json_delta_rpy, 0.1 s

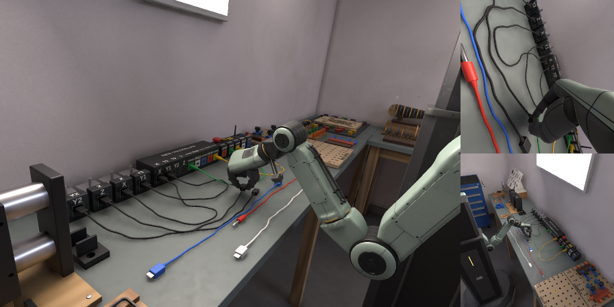R 40 -547 38, -47 -17 -86, 34 -94 0, 4, tips 19 40 148, 21 72 151, 9 54 76, -14 50 68. Base. Camera 753 -140 425, -79 -52 -33, -57 81 9

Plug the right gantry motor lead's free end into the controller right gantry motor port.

{"arm": {"position": {"x": 3.7, "y": -6.6, "z": 7.1}, "rotation": {"roll": -0.2, "pitch": 0.0, "yaw": 3.2}, "grip": 0.00, "thumb": {"thumb_x": 0.0, "thumb_y": -7.0, "thumb_z": 2.0}, "index": {"index_x": -1.0, "index_y": 6.0, "index_z": 2.0}, "ring": {"ring_x": 0.0, "ring_y": 1.9, "ring_z": -0.6}}}
